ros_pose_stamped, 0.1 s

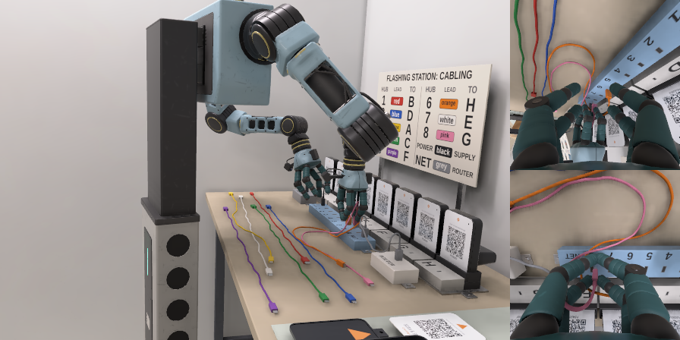R 371 -126 75, 0 -1 -100, 21 98 -1, 0, tips 19 -2 129, 19 7 131, -19 9 130, -19 -9 131. L 345 12 113, 15 -47 -87, 95 31 0, 39, tips 18 28 131, 19 -27 131, -19 -27 131, -19 27 131. Base. Camera -344 -1075 407, 40 90 -18, 92 -40 3
right_pose: {position: {x: 0.3711, y: -0.1261, z: 0.0749}, orientation: {x: -0.104, y: -0.995, z: 0.003, w: 0.000}}
right_gripper: {position: 0.0000}
right_thumb: {thumb_x: 0.0185, thumb_y: -0.0015, thumb_z: 0.1293}
right_index: {index_x: 0.0186, index_y: 0.0074, index_z: 0.1311}
right_middle: {middle_x: -0.0186, middle_y: 0.0090, middle_z: 0.1300}
right_ring: {ring_x: -0.0186, ring_y: -0.0093, ring_z: 0.1306}
left_pose: {position: {x: 0.3447, y: 0.0120, z: 0.1127}, orientation: {x: 0.569, y: 0.781, z: -0.153, w: 0.206}}
left_gripper: {position: 0.0387}
left_thumb: {thumb_x: 0.0183, thumb_y: 0.0275, thumb_z: 0.1312}
left_index: {index_x: 0.0186, index_y: -0.0273, index_z: 0.1309}
left_middle: {middle_x: -0.0186, middle_y: -0.0271, middle_z: 0.1313}
left_ring: {ring_x: -0.0186, ring_y: 0.0271, ring_z: 0.1311}
base: {forward: 0.0000, left: 0.0000, turn_left: 0.000}

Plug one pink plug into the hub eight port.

right_pose: {position: {x: 0.3749, y: -0.1316, z: 0.0724}, orientation: {x: -0.104, y: -0.994, z: 0.008, w: 0.003}}
right_thumb: {thumb_x: 0.0185, thumb_y: 0.0244, thumb_z: 0.1113}
right_index: {index_x: 0.0186, index_y: -0.0337, index_z: 0.0980}
right_middle: {middle_x: -0.0186, middle_y: -0.0278, middle_z: 0.1023}
right_ring: {ring_x: -0.0186, ring_y: 0.0286, ring_z: 0.1019}
left_pose: {position: {x: 0.3447, y: 0.0119, z: 0.1127}, orientation: {x: 0.569, y: 0.781, z: -0.153, w: 0.206}}
left_gripper: {position: 0.0388}
left_thumb: {thumb_x: 0.0183, thumb_y: 0.0273, thumb_z: 0.1311}
left_index: {index_x: 0.0186, index_y: -0.0268, index_z: 0.1308}
left_middle: {middle_x: -0.0186, middle_y: -0.0265, middle_z: 0.1308}
left_ring: {ring_x: -0.0186, ring_y: 0.0268, ring_z: 0.1308}
